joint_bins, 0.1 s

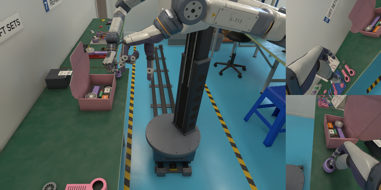R joints 21 64 -64 113 54 -26 23, 381 -185 42, -17 30 -94, 87 50 0, 0, tips 15 39 124, 17 55 125, 6 44 69, -10 40 61, -21 39 55. L joints 65 81 -53 105 94 -55 -30, 556 391 392, 32 11 -94, -67 73 -14, 51, tips 15 6 125, 21 -77 126, 6 -44 74, -10 -40 66, -21 -39 60. Torso joints 811. Camera 779 826 671, -41 -69 -60, -86 51 0

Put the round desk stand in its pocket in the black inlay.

140 127 128 129 145 115 121 0 128 128 128 128 128 128 128 128 128 128 128 128 127 128 127 128 128 128 128 128 128 128 137 128 128 128 128 128 128 128 128 128 128 128 128 128 128 128 128
